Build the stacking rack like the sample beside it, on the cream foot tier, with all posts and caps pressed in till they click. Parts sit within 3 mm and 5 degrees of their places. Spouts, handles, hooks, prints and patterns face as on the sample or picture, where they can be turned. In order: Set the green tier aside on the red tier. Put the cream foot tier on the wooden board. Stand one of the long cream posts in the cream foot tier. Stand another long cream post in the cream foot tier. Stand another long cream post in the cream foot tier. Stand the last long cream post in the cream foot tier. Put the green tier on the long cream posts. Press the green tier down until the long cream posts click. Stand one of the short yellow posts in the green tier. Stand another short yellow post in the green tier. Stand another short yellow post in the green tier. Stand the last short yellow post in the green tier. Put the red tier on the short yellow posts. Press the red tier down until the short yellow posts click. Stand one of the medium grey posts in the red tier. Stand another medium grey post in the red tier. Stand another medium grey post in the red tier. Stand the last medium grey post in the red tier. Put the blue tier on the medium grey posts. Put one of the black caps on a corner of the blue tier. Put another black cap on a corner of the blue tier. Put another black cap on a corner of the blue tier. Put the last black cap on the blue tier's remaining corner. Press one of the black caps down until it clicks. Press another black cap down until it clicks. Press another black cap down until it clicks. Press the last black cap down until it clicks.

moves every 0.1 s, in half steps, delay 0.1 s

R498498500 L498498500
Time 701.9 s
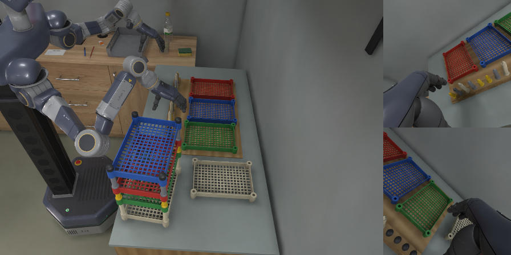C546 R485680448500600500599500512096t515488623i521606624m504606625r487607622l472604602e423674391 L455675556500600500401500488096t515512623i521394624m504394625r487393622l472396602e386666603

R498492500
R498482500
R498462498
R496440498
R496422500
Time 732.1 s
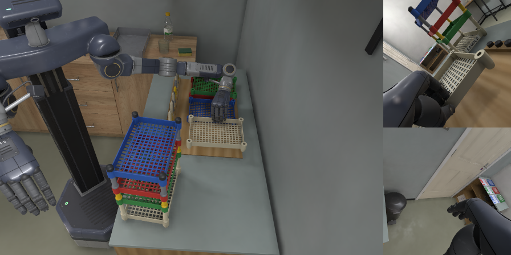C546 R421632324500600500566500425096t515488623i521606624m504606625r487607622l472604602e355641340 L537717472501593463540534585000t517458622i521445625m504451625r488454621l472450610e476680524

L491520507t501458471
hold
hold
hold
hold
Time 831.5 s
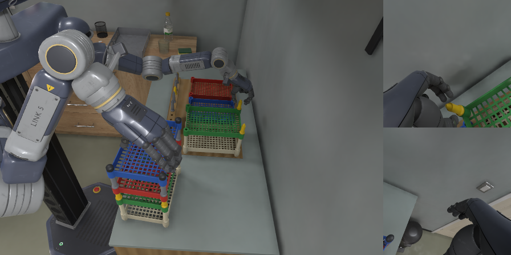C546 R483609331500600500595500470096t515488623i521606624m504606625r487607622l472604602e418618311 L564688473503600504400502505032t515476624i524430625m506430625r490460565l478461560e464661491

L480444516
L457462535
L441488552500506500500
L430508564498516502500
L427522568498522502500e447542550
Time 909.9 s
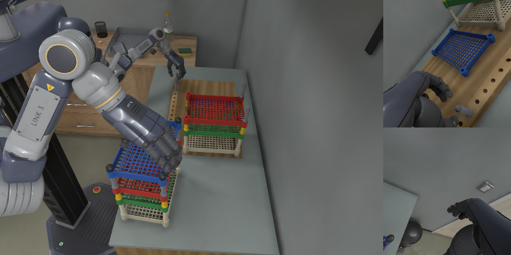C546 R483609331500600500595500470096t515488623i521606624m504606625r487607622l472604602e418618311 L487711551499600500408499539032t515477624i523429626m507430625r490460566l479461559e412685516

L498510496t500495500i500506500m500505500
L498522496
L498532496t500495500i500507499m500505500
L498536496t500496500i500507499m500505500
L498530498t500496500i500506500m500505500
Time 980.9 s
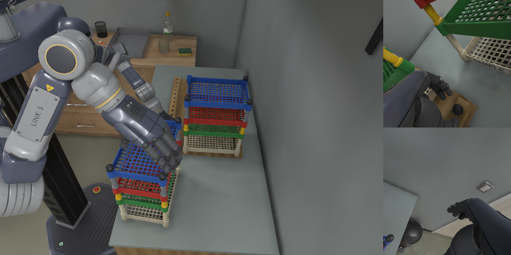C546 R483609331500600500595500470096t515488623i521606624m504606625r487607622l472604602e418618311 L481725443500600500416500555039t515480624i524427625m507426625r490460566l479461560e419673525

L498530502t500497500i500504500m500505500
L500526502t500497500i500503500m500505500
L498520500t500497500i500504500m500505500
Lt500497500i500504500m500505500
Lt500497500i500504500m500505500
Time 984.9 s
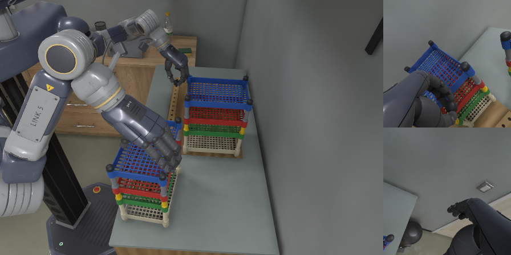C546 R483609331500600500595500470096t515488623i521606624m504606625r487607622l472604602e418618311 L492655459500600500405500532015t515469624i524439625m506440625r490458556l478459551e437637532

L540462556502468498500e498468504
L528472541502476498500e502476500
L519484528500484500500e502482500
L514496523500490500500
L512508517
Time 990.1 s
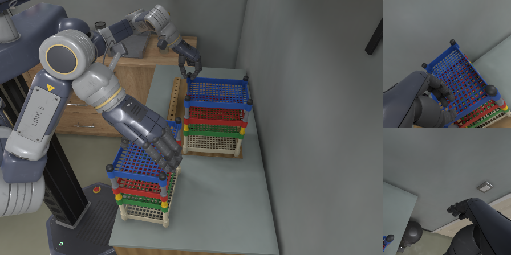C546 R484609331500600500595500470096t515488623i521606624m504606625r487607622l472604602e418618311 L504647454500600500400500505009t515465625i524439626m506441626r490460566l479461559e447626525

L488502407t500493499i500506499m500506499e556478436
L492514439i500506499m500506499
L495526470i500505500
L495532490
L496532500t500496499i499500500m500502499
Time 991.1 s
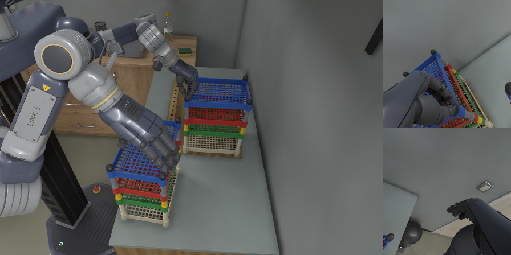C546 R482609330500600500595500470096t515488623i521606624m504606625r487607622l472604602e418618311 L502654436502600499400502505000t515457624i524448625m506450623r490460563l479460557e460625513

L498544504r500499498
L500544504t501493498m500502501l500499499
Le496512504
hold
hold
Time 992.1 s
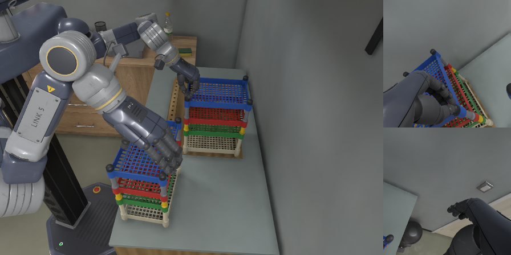C546 R484610331499600500595501470096t515488623i521606624m504606625r487607622l472604602e418619311 L504652436500600500400500505000t516456624i523447625m506449625r490459561l479460555e460624512

L566456497t500491497m500504498r500499499l500500499e514474476
L588474495t501490496i499504499m500505498r500499498e521486466
L604490493t501489496i499505499r500499498l500500498e526496457
L610496493t501488495i499505498m499506497r500499498l500499498e529500449
L610498493t500487495i498506498r500499498e528496443
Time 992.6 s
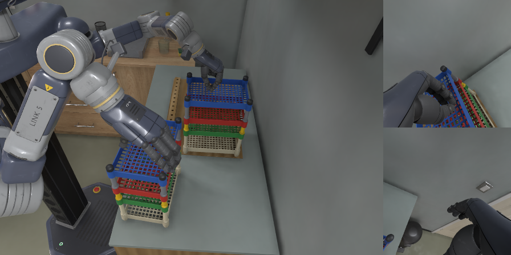C546 R483609331500600500595500470096t515488623i521606624m504606625r487607622l472604602e418618311 L526644435499600500400499506000t516456624i524447625m507450625r490458559l478459553e464619505

L606498495m499506497r500499498l500499499
L604496495t500495498i499502499m500502499r499499498l500499498
L598504494t500498499i500501500m500501500r500500499l500500499
L588516493r500501501l501501501
L558530496m499501500r500501503l501501503
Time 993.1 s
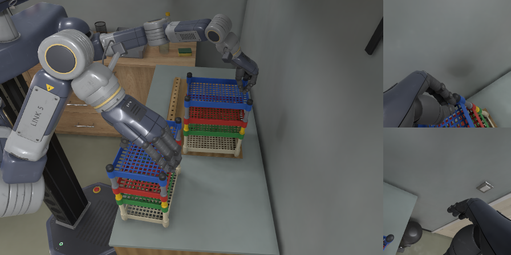C546 R483609331500600500595500470096t515488623i521606624m504606625r487607622l472604602e418618311 L555645434499600499400499506000t516457624i523447626m506450625r490457556l478458551e472618487

L526536499i500501499r500501503l501501503
L506536501e504512498
L498532502e500514504
L496530502
L496532500r500500501
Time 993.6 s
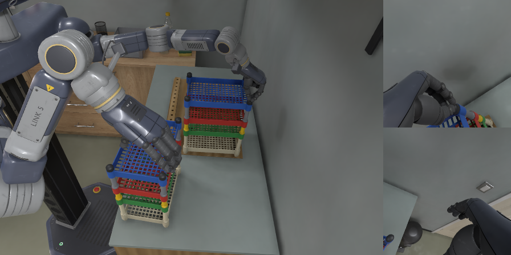C546 R483609331500600500595500470096t515488623i521606624m504606625r487607622l472604602e418618311 L562653434500600499400500506000t516457624i524447625m505451624r490458560l479460554e474622481

L498540500t500493498i499503499m500501500l500500501
L498546502m501502500
L498546502
L498546502
hold
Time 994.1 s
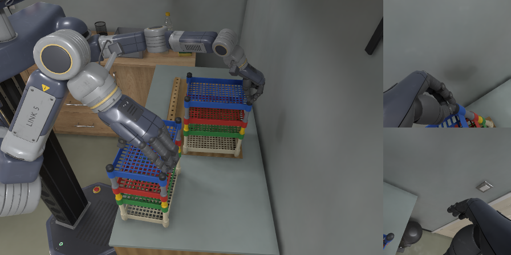C546 R482609330500600500595500470096t515488623i521606624m504606625r487607622l472604602e418618311 L561654433503600499400503506000t516456624i524447625m506450623r490458561l478460555e474623482

hold
hold
L500534504
L500520504
L500494504
L499470508
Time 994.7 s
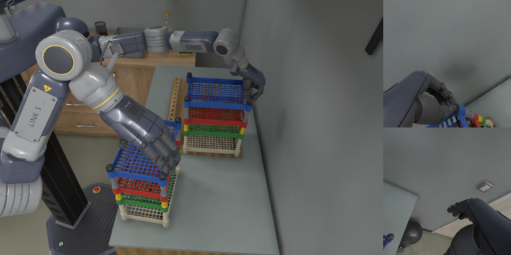C546 R483609331500600500595500470096t515488623i521606624m504606625r487607622l472604602e418619311 L561654433501600500400501506000t516456624i524447625m506451623r490458561l478460555e474623481

L497458530500498500500t500493497
L494460559500496500500t500492497i499504499r500500499l500500499e495478525
L497474585500494500500t500491496i499504498m499504498r500500498e490486539
L500488599500494500500t500490496i499505498l500500498e485498548
L505496604500494500500t500489496i499505498m499505498r500500498e488504543
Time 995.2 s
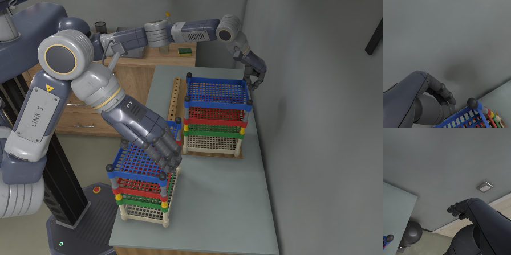C546 R483609331500600500595500470096t515488623i521606624m504606625r487607622l472604602e418618311 L562646445500600500400500503000t516456624i523447625m506450625r490458560l478460554e472619487

L506498600500494500500t500488496i499506498m500505498r500499498l500499498e484504542
L505506588500494500500t500491497i499504498m500504498r500499497l501499498
L501514572500494500500t499497499i499501499m500500499
L499522544t500498499i499501500m499500500r499500500l501500500
L498526516r500501502l500501502
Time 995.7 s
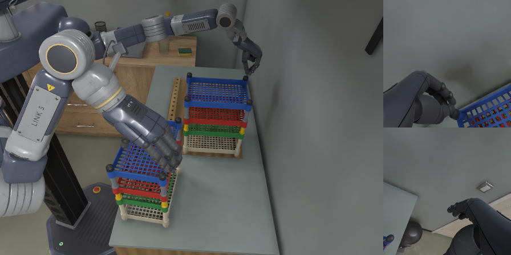C546 R484609331500600500595500470096t515488623i521606624m504606625r487607622l472604602e418618311 L564648470499600500400499497000t516455624i524447625m506451625r490457556l479459551e468620498

L496528502r500501503l500501503
L496530498i500502499
L498528498r500500502
L496532498t500494498i499503499m501501499
L498540498t500494498
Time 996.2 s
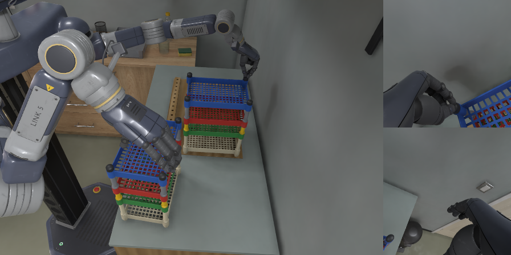C546 R483609331500600500595500470096t515488623i521606624m504606625r487607622l472604602e418618311 L563654473501600500400501497000t516456624i524446625m505451624r490458560l478460554e467625501

L500546500
L502546498
Li499505498
hold
hold
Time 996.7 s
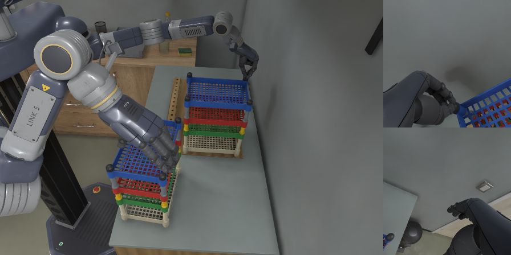C546 R482609331500600500595500470096t515488623i521606624m504606625r487607622l472604602e418618311 L563654473503600500400503497000t516455623i524445626m506451623r490458560l478460554e467626501

L502532498
L500516498
L498488498e498482498
L490460499
L456446501t499494498m500502500
L420452504t499493498i499504499m500503499r500500499
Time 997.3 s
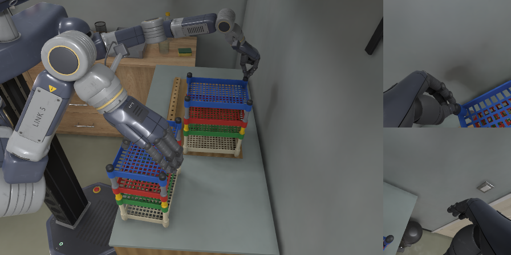C546 R484610331499600500595501470096t515488623i521606624m504606625r487607622l472604602e418618311 L563651472499600500400499497000t517455624i524446625m506451624r490458560l478460554e467622501

L396470509t499492497i499505498l500500499
L390486509t500490497m499504498r500500498e447504572
L390496509t500489496i498506498l500499498e445504566
L392498505i498506498m499505498r500499498e446510558
L392498503t500492497i498505498m500503498r500499498l500499498e445510552
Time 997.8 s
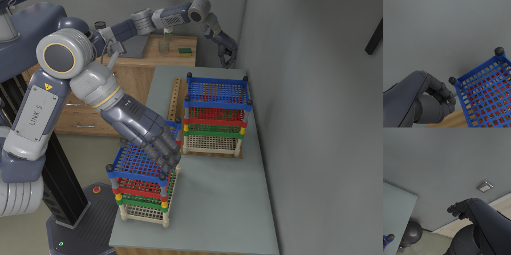C546 R483609331500600500595500470096t515488623i521606624m504606625r487607622l472604602e418618311 L537644474501600500400501497000t517454624i524446625m506451625r490458559l478459553e453622519

L390498505t499499499i500502499m501500500e446510546
L390504505r499500500l501500500e448512540
L400512506m499500500r500501502l501501502e451516533
L432526503t499498499m499500500r500501503e460520526
L466534502l500501502
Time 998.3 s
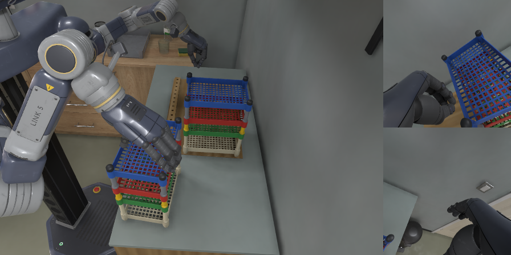C546 R483609331500600500595500470096t515488623i521606624m504606625r487607622l472604602e418618311 L511645475501600500400501497000t517456624i524446625m506451625r490458557l478459552e438626532

L486536499
L496532498r500500501
L498530500l501500501
L496528500
L496536498t499494498i499503499m500501500
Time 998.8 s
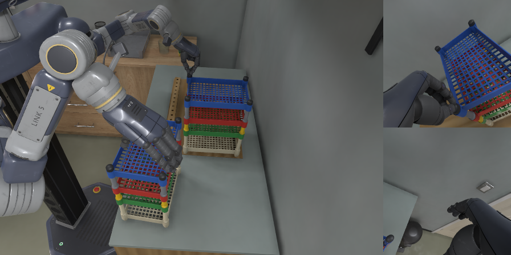C546 R484609331500600500595500470096t515488623i521606624m504606625r487607622l472604602e418618311 L505653476500600500400500496000t516456624i524446625m505451624r490458560l478460554e434631534

L498542500
L500540500t500494499i499504499m501501500
hold
L502528502
L502514502
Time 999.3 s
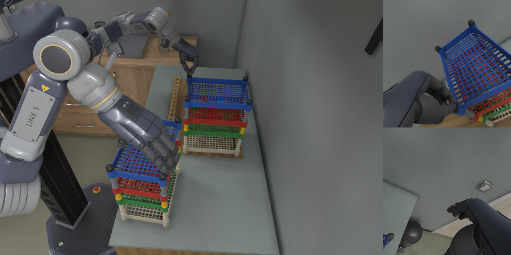C546 R482609330500600500595500470096t515488623i521606624m504606625r487607622l472604602e418618311 L504654475502600500400502496000t516454623i524445626m506452624r490458560l479460555e434633534

L502488500e504484500
L502460500e506468497
L498450500t499494497
L492460501t499493497i498505498m500503499r500500499l500500499
L492478499t499492497i498506498
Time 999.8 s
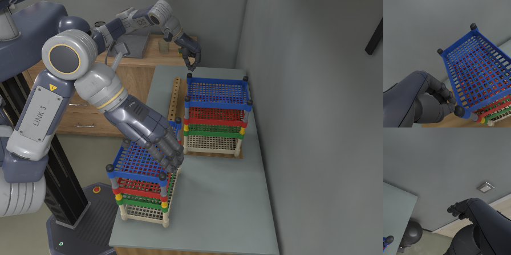C546 R484609331500600500595500470096t515488623i521606624m504606625r487607622l472604602e418618311 L505649476499600500400499497000t517454624i524446626m506451624r490458560l479460555e435627533

Lt499491496m499504498r500500498l500499498
Lt499490496i499507498r500499498
Lt500489495i498507497m499504497
Lt499497499i499503499m500501500r499499497l500499498
Lt499499500i499502499m500500501r499500499l500500499
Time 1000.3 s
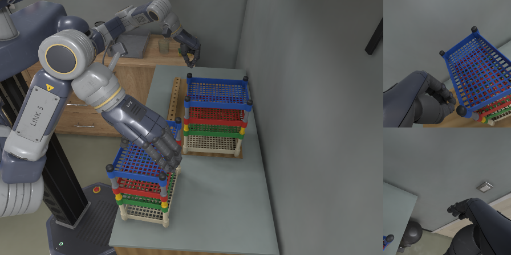C546 R484609331500600500595500470096t515488623i521606624m504606625r487607622l472604602e418618311 L505645476500600500400500497000t516454623i524447626m506452624r490458558l479459553e435626533

L492498503500502498500t499502500i500499500m500496501l500500501
L491498509500506496500t499515501i501487501m501483502r500500502
L486496520499512494500t499531501i501476501m500469502r500502506l501502505
L479494532499520492500t499533500i500475500m500469500r500501504l501503505
L474494541497526490500i499482499m500481499l501501505
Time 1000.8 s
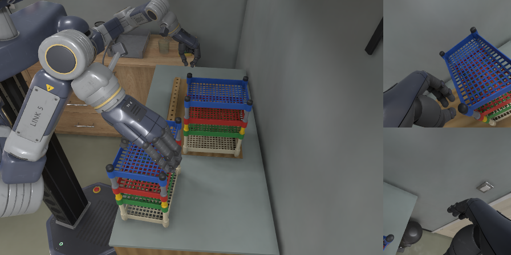C546 R483609331500600500595500470096t515488623i521606624m504606625r487607622l472604602e418618311 L503645478502600500400502501019t516469625i525434627m506435627r490458559l478459554e432629535

L469492547497530488500r500500502l500500503
L469492549499532486500
L473494545499532486500t500501500r500500502
L477496535499528490500r500500502e460538504
L484496522499520492500e474524503
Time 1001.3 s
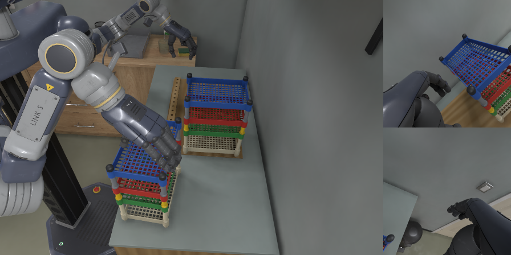C546 R483609331500600500595500470096t515488623i521606624m504606625r487607622l472604602e418618311 L497644489512599496404513526060t515491624i524416626m506416626r490459563l478461559e416643539

L490500515499512494500e484524500
L489508513r500501501e493526495
L489510511e497522494
hold
hold
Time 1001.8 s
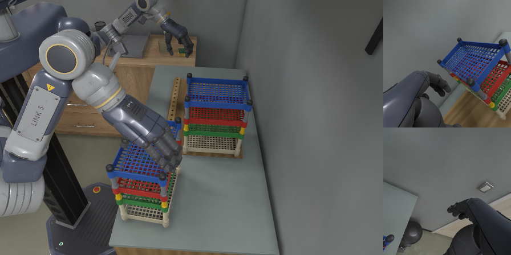C546 R483609331500600500595500470096t515488623i521606624m504606625r487607622l472604602e418618311 L494645495517598493410518539060t515491624i524416626m506416626r490460566l478461559e411650538

hold
L498500498
hold
hold
hold
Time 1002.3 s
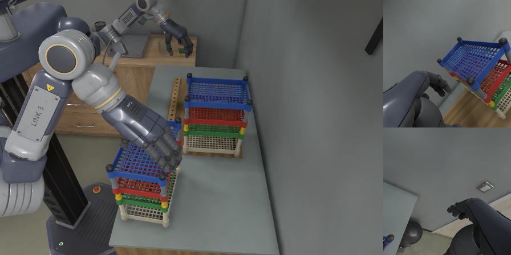C546 R483609331500600500595500470096t515488623i521606624m504606625r487607622l472604602e418618311 L494645495517598494409518538060t515491624i524416626m506416626r490460566l478461559e411650538

hold
hold
hold
hold
hold
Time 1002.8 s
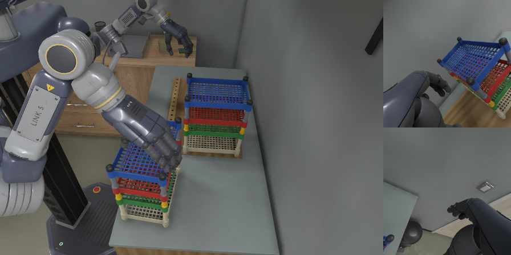C546 R483609331500600500595500470096t515488623i521606624m504606625r487607622l472604602e418618311 L494645495517598494409518538060t515491624i524416626m506416626r490460566l478461559e411650538

done
